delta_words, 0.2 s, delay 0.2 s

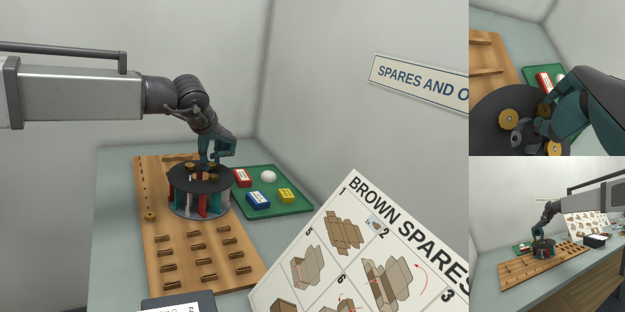R -25 374 721, -1 100 0, 58 1 81, 9, tips 15 28 122, 15 68 123, 6 36 87, -9 32 79, -18 32 70. Base. Camera 1335, 4 43 90, 100 -9 0

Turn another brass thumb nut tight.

R left 1 away 1 cw 53 close 9t502514496i502489498m501498496r501499496l502499496
